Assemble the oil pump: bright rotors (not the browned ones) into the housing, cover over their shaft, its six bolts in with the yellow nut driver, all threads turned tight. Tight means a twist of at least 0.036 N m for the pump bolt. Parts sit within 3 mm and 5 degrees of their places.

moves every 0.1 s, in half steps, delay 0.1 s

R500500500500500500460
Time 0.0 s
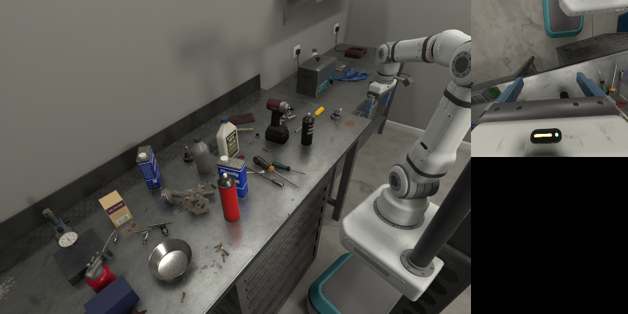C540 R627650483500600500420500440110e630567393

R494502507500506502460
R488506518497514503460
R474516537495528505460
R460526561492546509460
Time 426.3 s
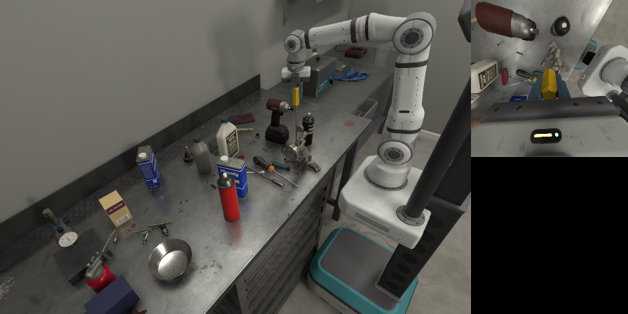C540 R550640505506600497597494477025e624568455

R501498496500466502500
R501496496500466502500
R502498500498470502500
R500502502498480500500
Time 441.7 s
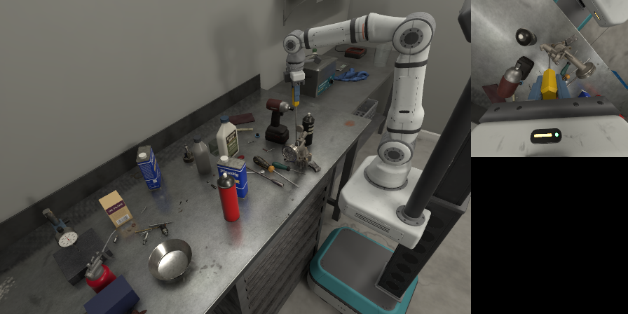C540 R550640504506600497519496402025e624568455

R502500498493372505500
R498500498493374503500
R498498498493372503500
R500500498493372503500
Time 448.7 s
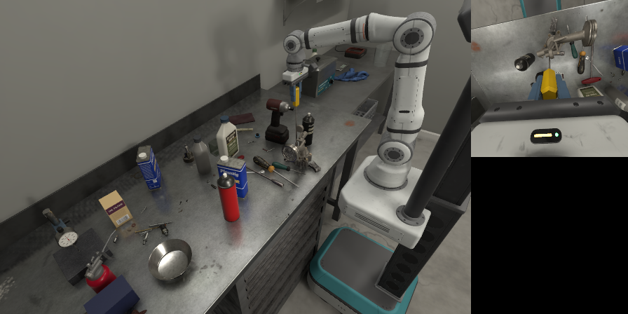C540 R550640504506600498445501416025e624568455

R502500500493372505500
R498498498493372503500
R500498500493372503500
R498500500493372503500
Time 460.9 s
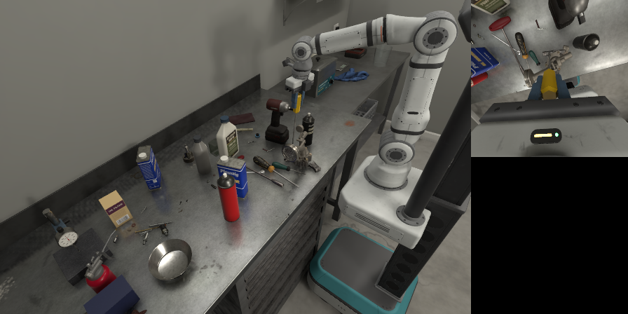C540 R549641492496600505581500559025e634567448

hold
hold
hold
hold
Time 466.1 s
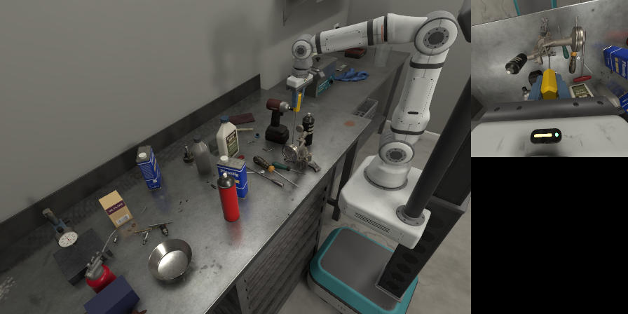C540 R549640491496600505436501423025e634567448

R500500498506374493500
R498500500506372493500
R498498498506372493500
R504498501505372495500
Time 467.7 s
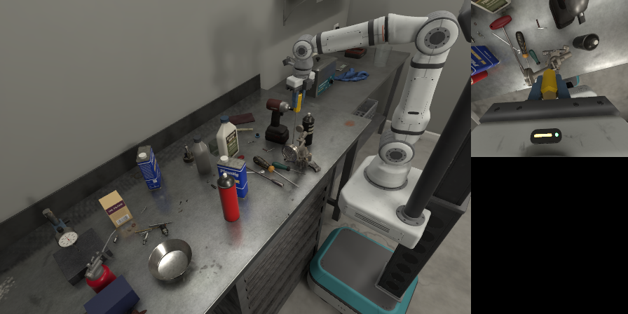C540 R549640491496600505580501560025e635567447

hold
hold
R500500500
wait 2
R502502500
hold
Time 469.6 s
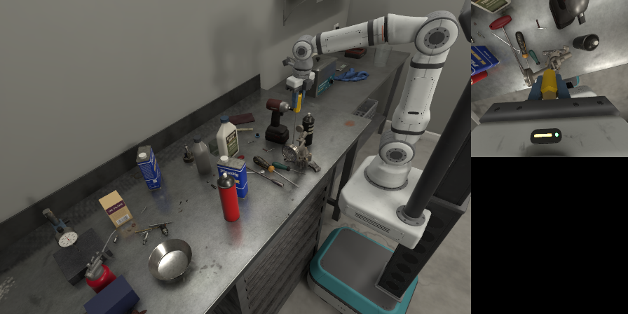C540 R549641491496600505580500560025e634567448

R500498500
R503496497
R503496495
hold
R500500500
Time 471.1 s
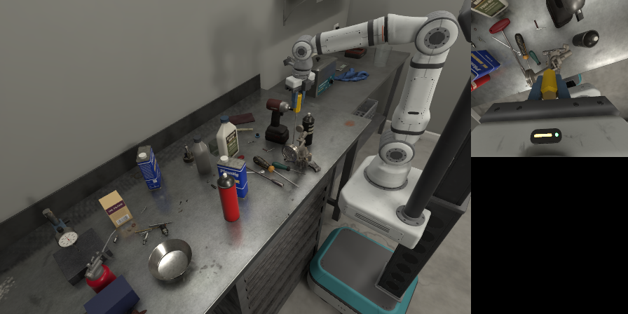C540 R549641491496600505584500555025e634567447

hold
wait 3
R502500502
hold
R500500502
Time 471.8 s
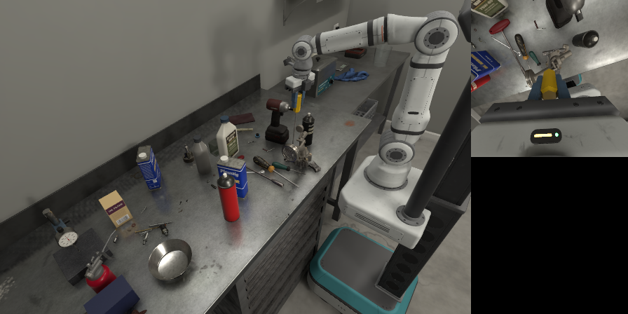C540 R549641491496600505584500554025e634567448

R500500502
R497500503
R497502505
R497502505
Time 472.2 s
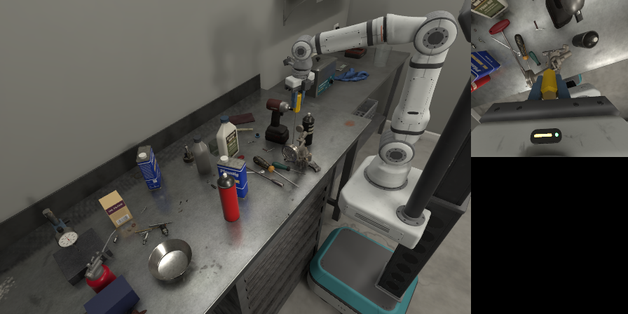C540 R549641492496600505584500554025e634567448

R497500505
R500502502
R505504497503500503500
hold
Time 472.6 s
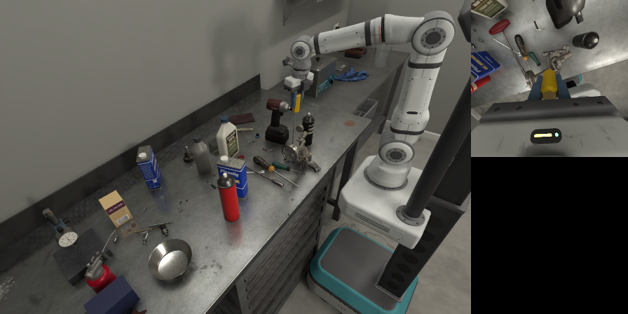C540 R548641492497600504584501554025e633567448

hold
R502500500
hold
hold
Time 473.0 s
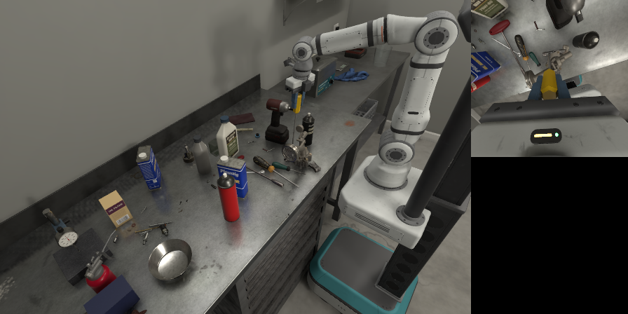C540 R549642492495600505584501554025e635567447

hold
R498500502500500498500
hold
R500500500
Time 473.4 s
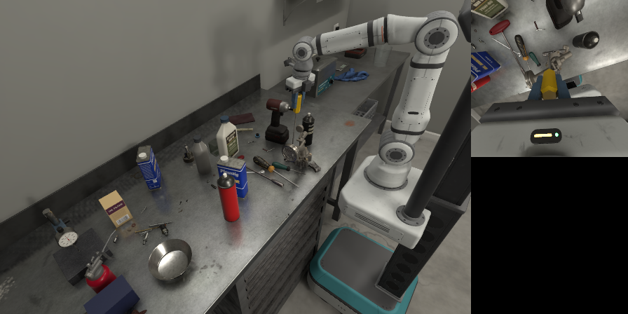C540 R549642492496600505584501555025e634567447

R498500500500526500500
R502500500497574503500
R500500502495610505500
R502500502494624507500
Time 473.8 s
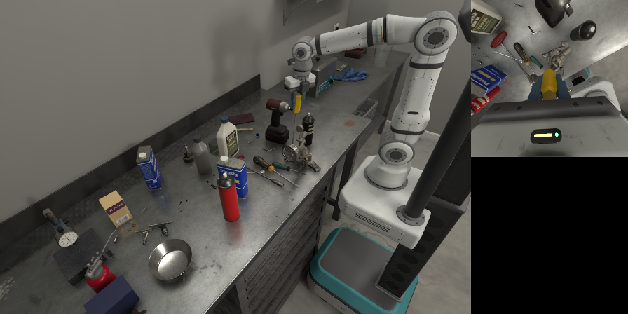C540 R549642492496600505597503525025e634567448

R502500502494626507500
R500500498496626507500
R498498498496626507500
R498498500496626507500
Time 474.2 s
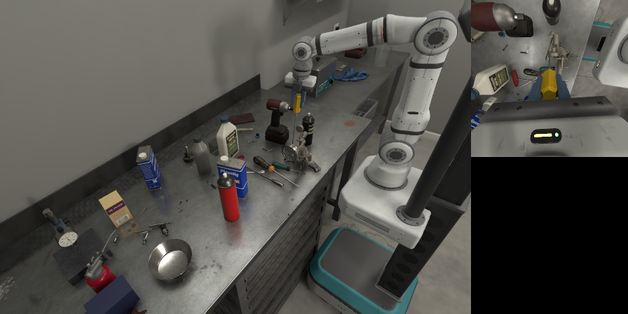C540 R549642491497600505575506434025e634567448

R496498499496626507500
R500500502496628509500
R499500504496628509500
R501498504496626509500
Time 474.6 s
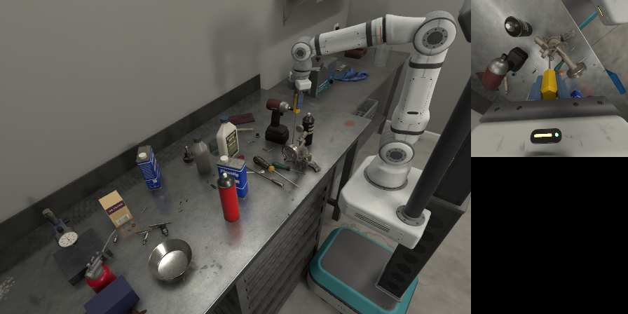C540 R549642491497600505507505400025e634567448

R496498499498626508500
R498498500498626508500
R500498502498626508500
R500498502498626508500
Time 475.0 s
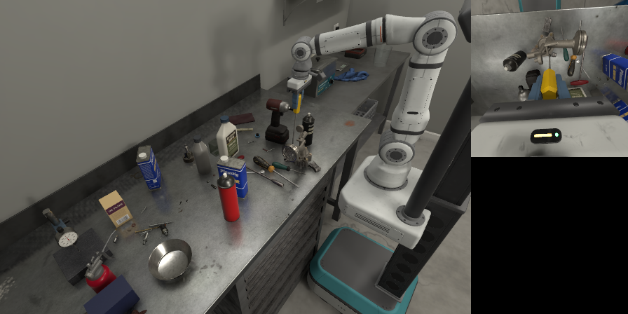C540 R549642491496600504421500439025e634567448

R502500500498626508500
R502500498498626508500
R502498502496628507500
R500498500496628507500
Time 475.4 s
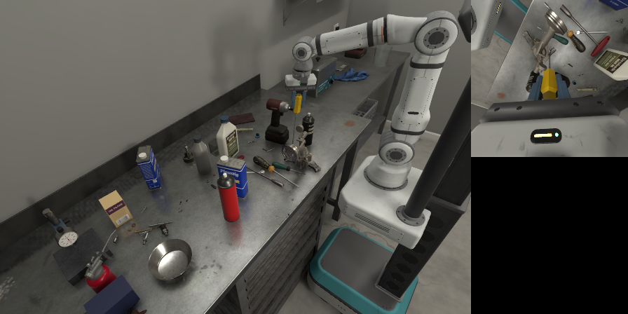C540 R549642491496600505401495511025e634567448

R496500501497626505500
R500500502496626507500
R497498503496626507500
R503498505496626509500
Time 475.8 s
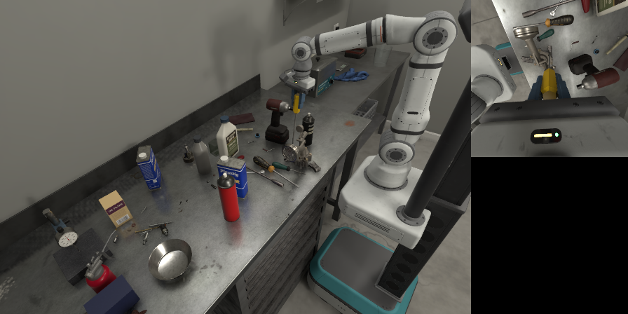C540 R549642492497600505446494584025e634567448

R498496502499600506500
R498490500501554504500
R498488500504490501500
R502492502504428499500
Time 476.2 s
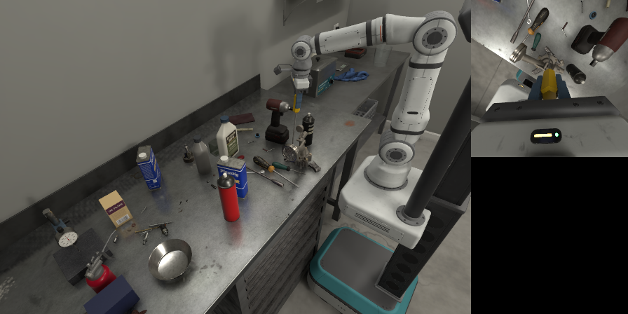C540 R549641492497600505498495600025e633567448

R503498497505388495500
R501500496506374493500
R501500496506374493500
R500500500504374493500
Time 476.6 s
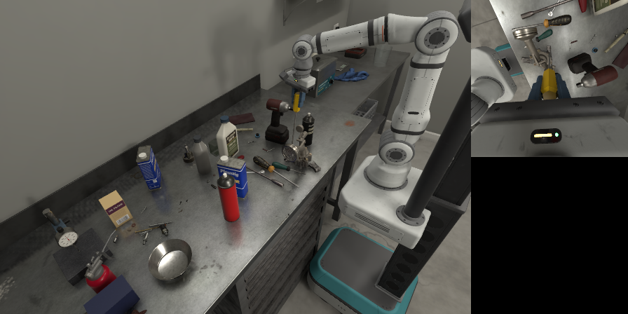C540 R549640491496600506431493572025e635567447

R500500500504372493500
R500500502504372493500
R500498498506372493500
R500498498506372493500
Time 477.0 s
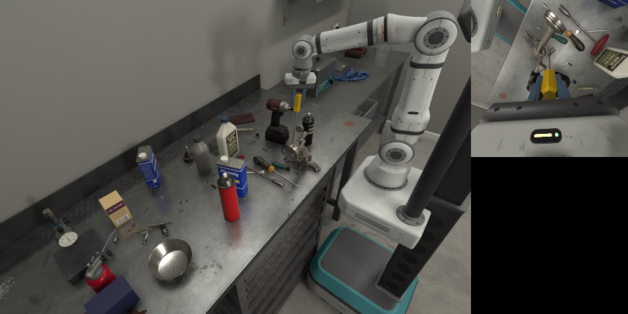C540 R549640491496600505400496492025e634567448

R500498498506372493500
R500500498506372493500
R504500499505372495500
R501500496506372493500
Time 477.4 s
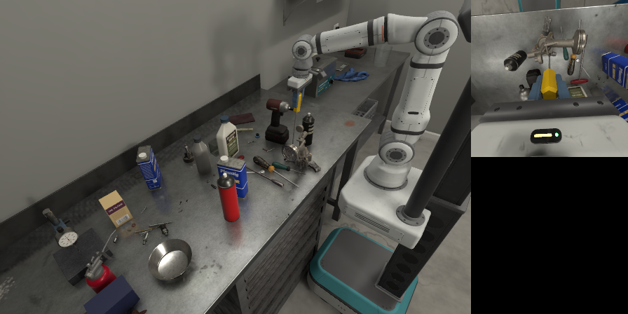C540 R549640491496600505444502417025e634567447

R500498498506372493500
R500498500506372493500
R499498504504372493500
R502500500506372493500
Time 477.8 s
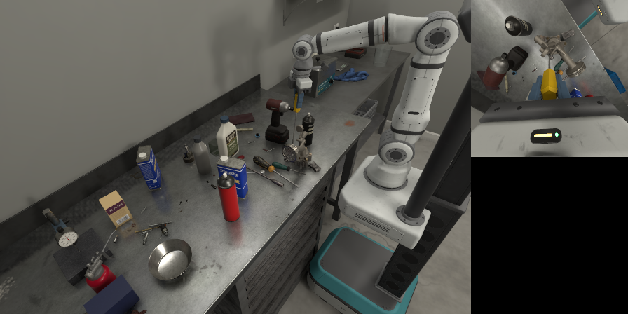C540 R549640491496600505539506408025e635567447

R498500500506372493500
R502500498505372495500
R504498499505372495500
R504500501505372495500
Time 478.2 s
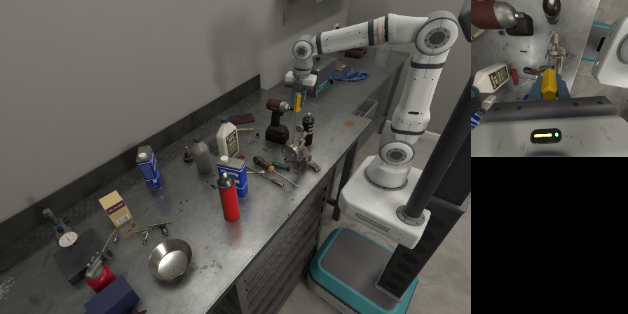C540 R549640491496600505593506463025e635567447

R498498500506372493500
R498500502506372493500
R498502500505400495500
R502502502502446498500
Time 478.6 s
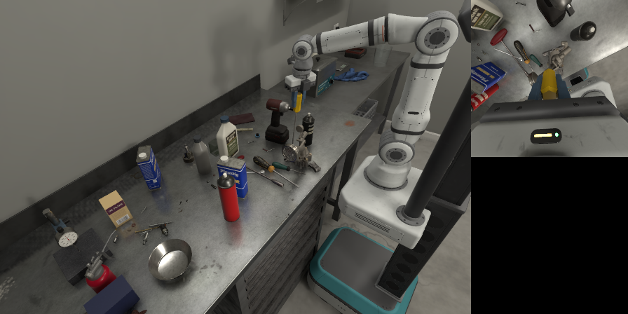C540 R549640491496600505588501548025e635567447

R502498500
hold
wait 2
R503500497
R506500493
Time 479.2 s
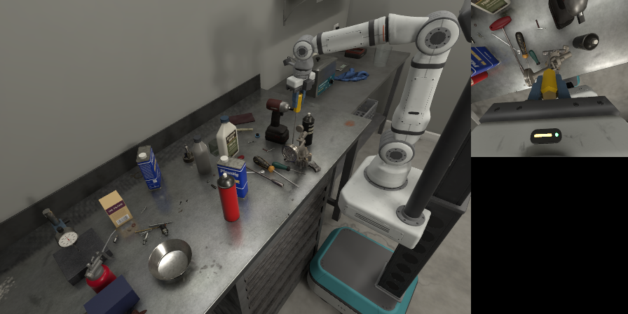C540 R549640491496600505581501559025e635567447

R505500495
R502500498
R500502502
hold
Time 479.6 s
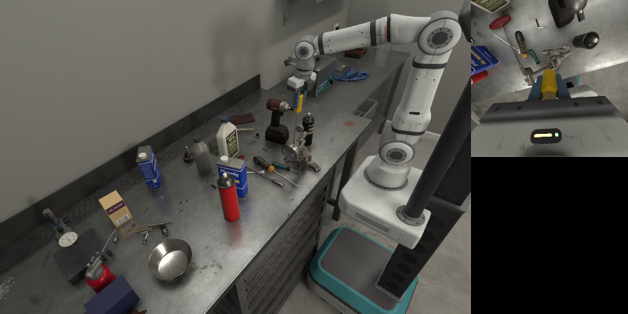C540 R550641490496600505581501559025e636567447

hold
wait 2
R500500502500498500500
R498500502
R497500503
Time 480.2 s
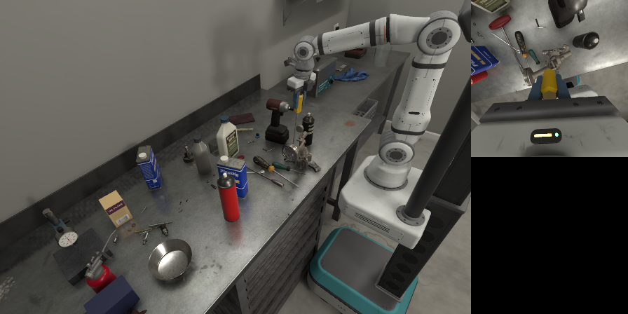C540 R550641490496600505580501559025e636567447

R495500505
R494502507
hold
R500504502
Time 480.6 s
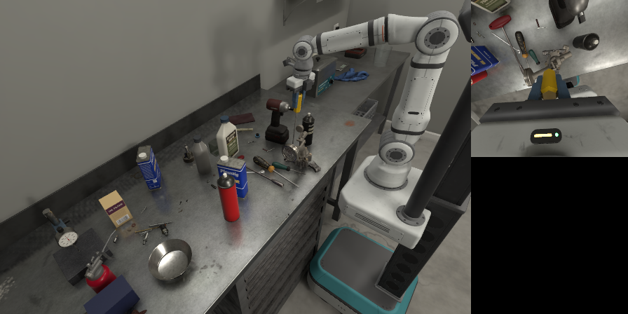C540 R549641491496600504580501560025e634567448

R502506498
hold
hold
hold
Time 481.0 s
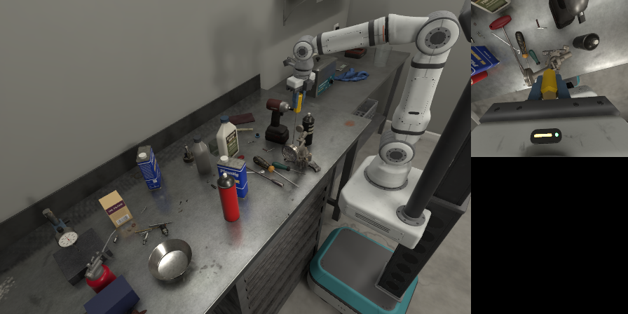C540 R550641491495600505580501560025e635567447

R500502500
R500496500
R501496496
R503496495
hold
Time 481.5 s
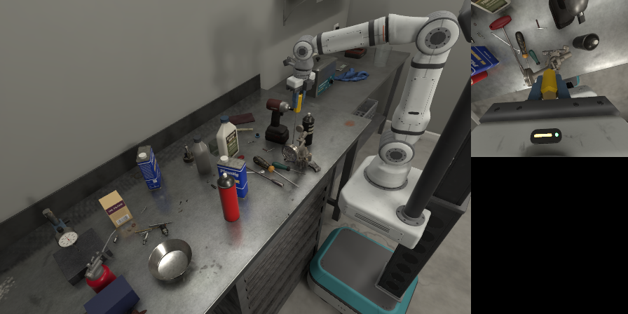C540 R550641491496600505580501560025e635567447

R502500500
hold
hold
hold
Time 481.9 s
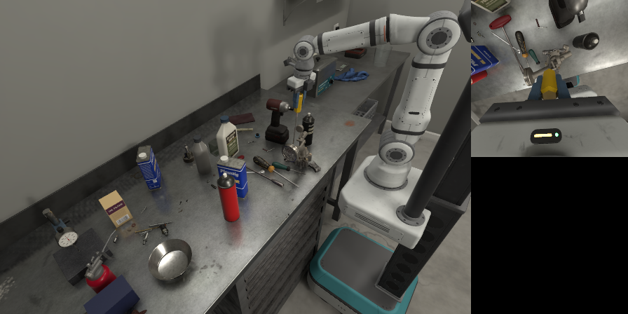C540 R550641491496600505580500560025e636567447

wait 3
R498500500
hold
R498502502
R497500503
R497500505
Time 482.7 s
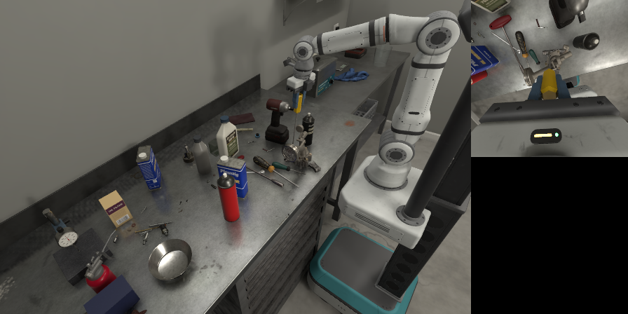C540 R550641491496600505580501560025e635567447

R497500505
R497500505
R500502502
R500504498
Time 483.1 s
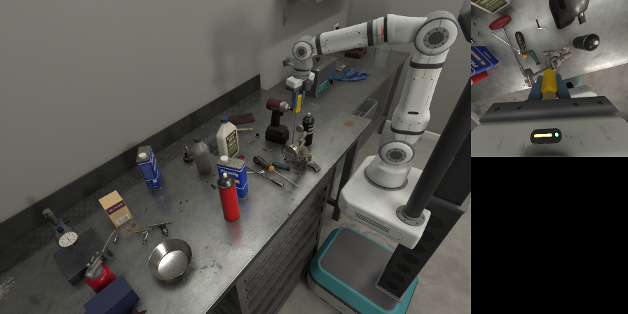C540 R549641491496600504580501560025e634567448

hold
hold
hold
R498500498500548502500
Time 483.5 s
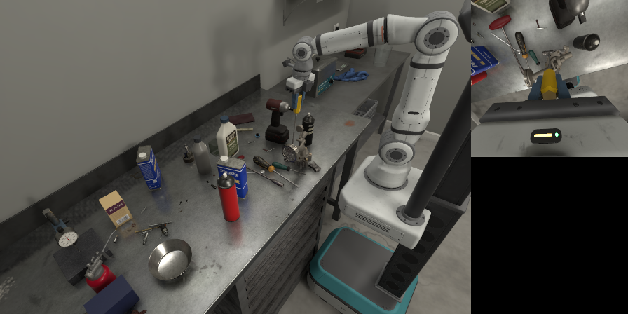C540 R549642491496600505580500560025e634567448

R500500498497598505500
R500500502494626507500
R500498502494628507500
R500498502494628507500
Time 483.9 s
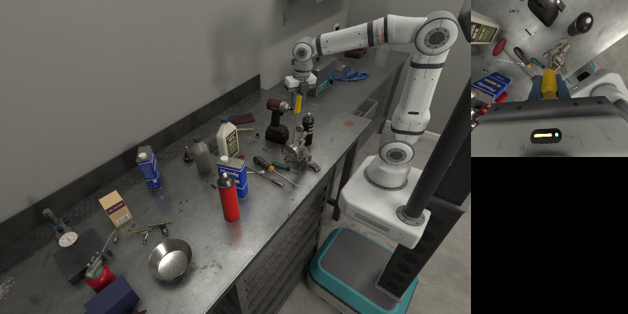C540 R549642491496600505599504510025e634567448

R500500498496628507500
R500500498496628507500
R502498502494626507500
R500498502494626507500
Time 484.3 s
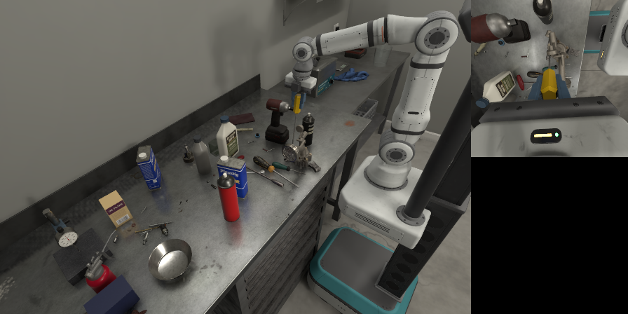C540 R549642491496600505570507429025e634567447

R500498502494628507500
R501500496496628507500
R501500496496628507500
R500498502494628507500
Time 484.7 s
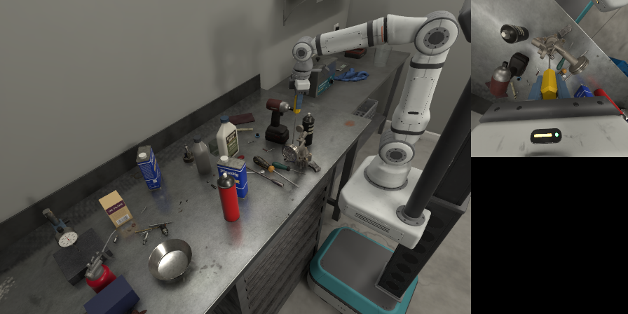C540 R549642491496600505490505401025e634567447

R498498502494628507500
R500500500494628507500
R500500498496628507500
R500498502494628507500
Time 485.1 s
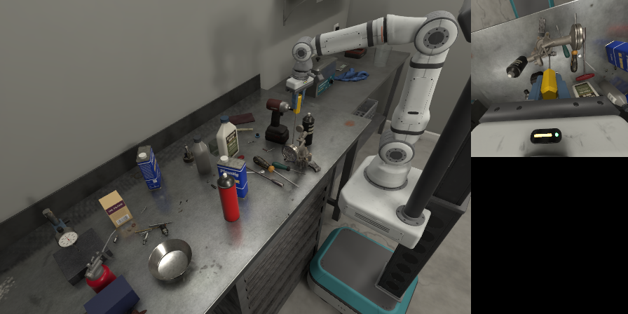C540 R549642491496600505416500445025e634567448

R500498502494628507500
R500500502494628507500
R500500498496628507500
R500498498496628507500
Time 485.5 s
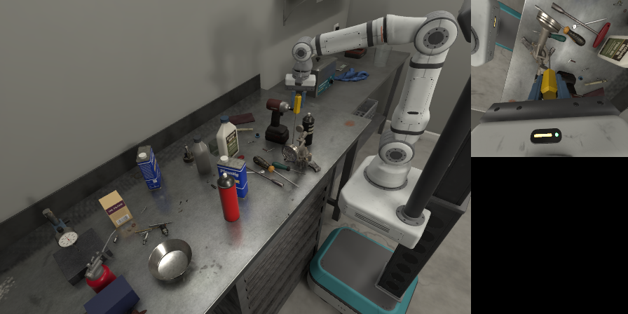C540 R549642491496600505405495531025e634567448

R500498502494628507500
R500498502494628507500
R502498502494620507500
R499494496499578504500
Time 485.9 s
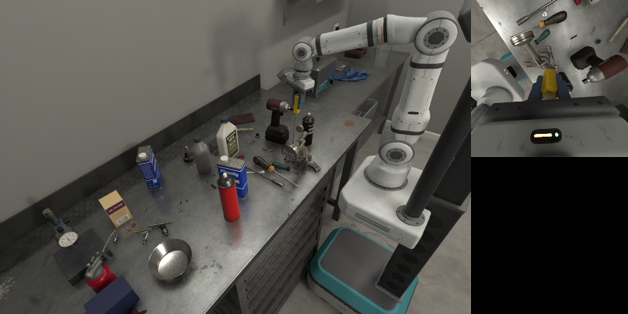C540 R549642491496600505474494597025e634567448

R500488500500526502500
R502490500502456498500
R503496503503406497500
R501498496506378493500
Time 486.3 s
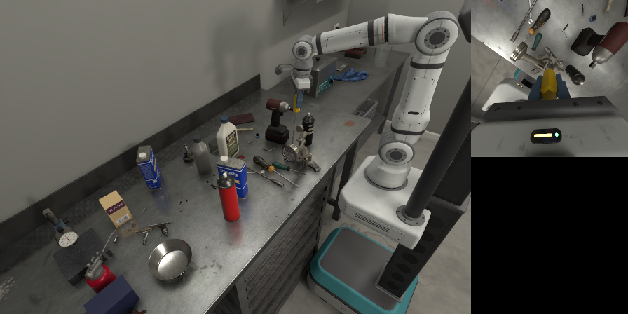C540 R549640491496600505487494599025e635567447

R500498498506374493500
R500500498506372493500
R500500502504374493500
R500500498506372493500
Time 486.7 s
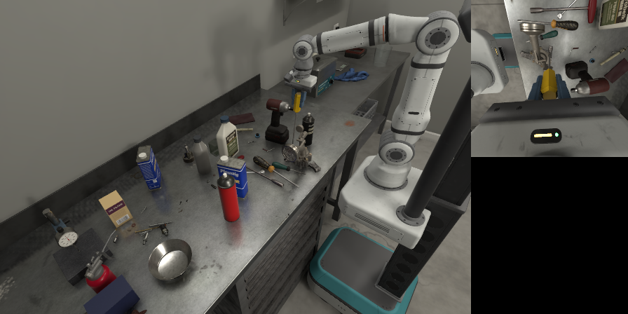C540 R549640491496600505416493554025e635567447

R498500498506372493500
R500498498506372493500
R500498498506372493500
R500500498506372493500
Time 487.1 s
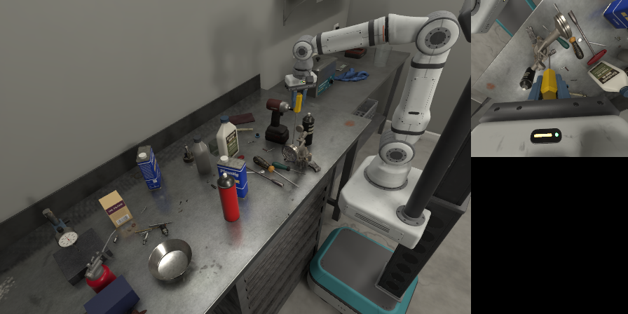C540 R549640490496600505405498469025e635567447

R500500498506372493500
R500498502504372493500
R499498504504372493500
R504500501505372495500
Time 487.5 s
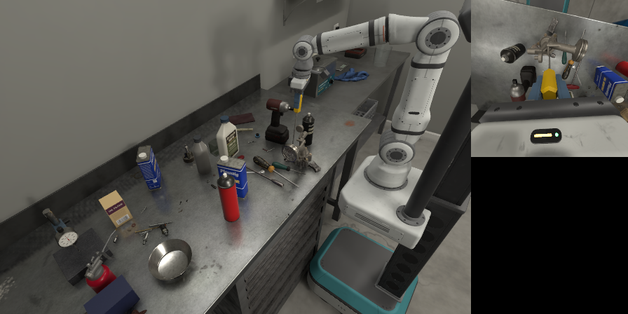C540 R549640490496600505475504403025e634567447

R502500498505372495500
R500498498506372493500
R498498500506372493500
R502500500505372495500
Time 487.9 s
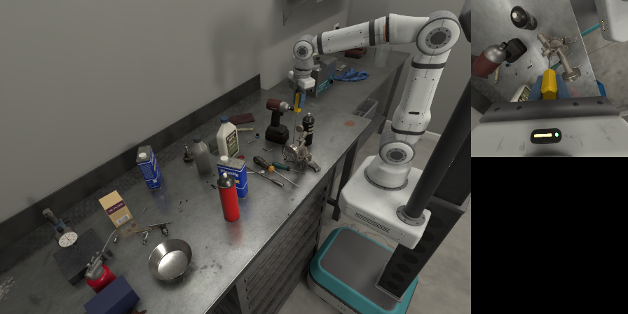C540 R549640490496600505559506420025e635567447

R504498499505374495500
R498498498506374493500
R496500499506372493500
R502502500505372495500
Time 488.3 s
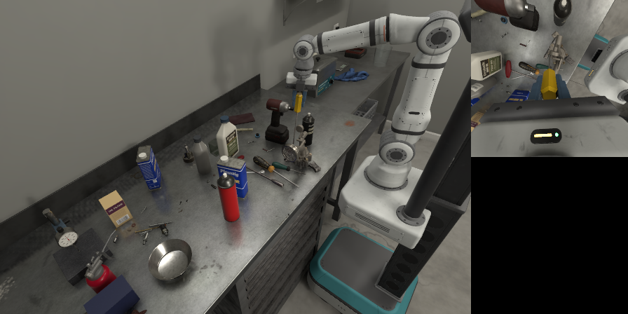C540 R550640490496600505599505484025e635567447

R504500501505380495500
R501500504503420497500
R497500503
R500500500500494500500
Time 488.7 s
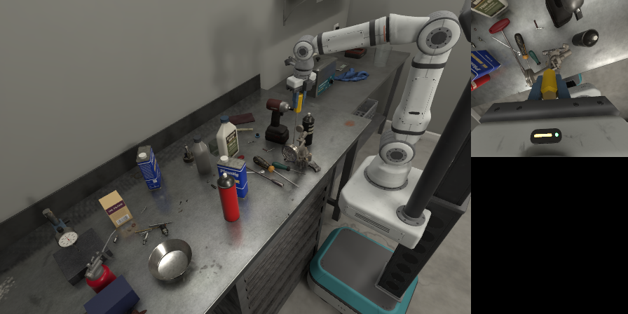C540 R550641490496600505582500558025e635567447

hold
hold
hold
hold
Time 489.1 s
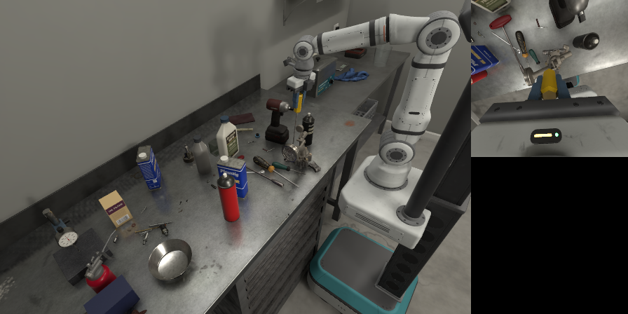C540 R550641490496600505580500560025e635567447

hold
R498502502500506500500
R496504501500512500500
R495502503
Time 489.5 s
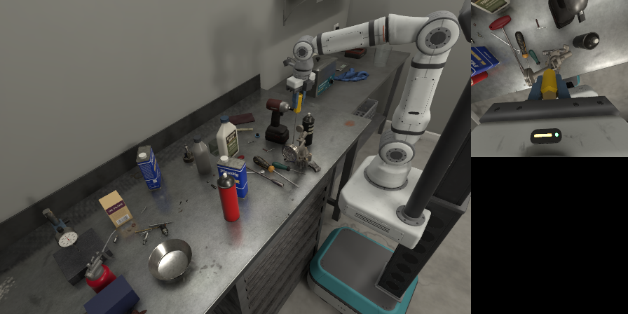C540 R549641491496600505582500558025e635567447

R497500503
R496500507
R497502505
R500504502
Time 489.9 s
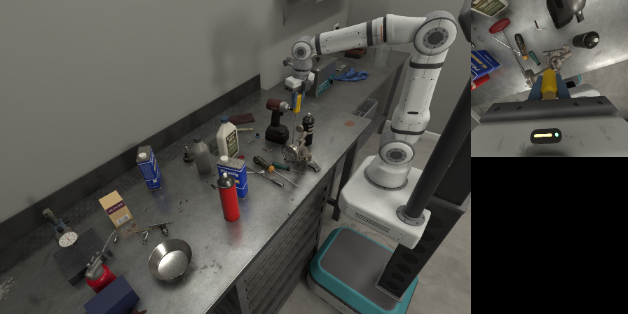C540 R549641491496600505583500556025e634567448

R503504497
hold
hold
hold
